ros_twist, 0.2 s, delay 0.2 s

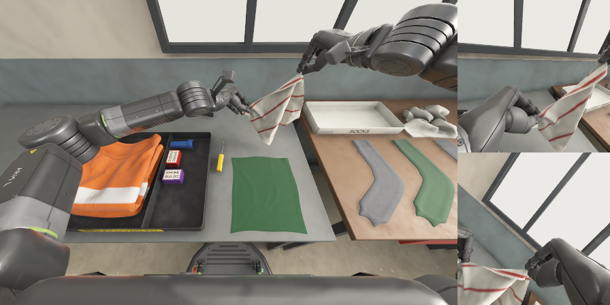R 543 -214 356, 48 14 -87, 84 23 50, 0, tips 15 42 124, 25 49 125, 5 42 122, -10 43 56, -22 42 51. L 545 -67 219, 5 -72 -69, -99 5 -12, 0, tips 15 -42 124, 22 -50 126, 4 -47 125, -13 -47 122, -27 -49 109. Base. Head 0 50. Camera 94 -1 560, 60 0 -80, 0 -100 0

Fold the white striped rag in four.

right_twist: {linear: {x: -0.014, y: -0.040, z: -0.056}, angular: {x: -0.03, y: 0.13, z: -0.10}}
right_gripper: {position: 0.001}
right_thumb: {thumb_x: 0.000, thumb_y: 0.000, thumb_z: 0.000}
right_index: {index_x: 0.000, index_y: 0.000, index_z: 0.000}
right_middle: {middle_x: 0.000, middle_y: 0.000, middle_z: 0.000}
right_ring: {ring_x: 0.000, ring_y: 0.000, ring_z: 0.000}
right_little: {little_x: 0.000, little_y: 0.000, little_z: 0.000}
left_twist: {linear: {x: -0.019, y: 0.022, z: 0.043}, angular: {x: 0.34, y: -0.16, z: 0.00}}
left_gripper: {position: 0.000}
left_thumb: {thumb_x: 0.000, thumb_y: 0.000, thumb_z: 0.000}
left_index: {index_x: 0.000, index_y: 0.000, index_z: 0.000}
left_middle: {middle_x: 0.000, middle_y: 0.000, middle_z: 0.000}
left_ring: {ring_x: 0.000, ring_y: 0.000, ring_z: 0.000}
left_little: {little_x: 0.000, little_y: 0.000, little_z: 0.000}
cmd_vel: {linear: {x: 0.000, y: 0.000}, angular: {z: 0.00}}
head: {pan: 0.00, tilt: 0.00}
